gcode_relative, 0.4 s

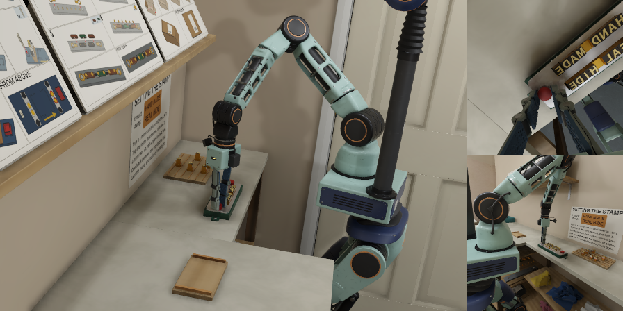R 375 252 869, -1 1 -100, -21 -98 0, 25. Base. Camera -293 1864 1665, 34 -87 -35, -91 -40 10

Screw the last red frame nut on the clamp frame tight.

G91 G1 X1.2 Y1.1 Z-0.2 A-0.2 B-0.6 C-49.3 S19.9
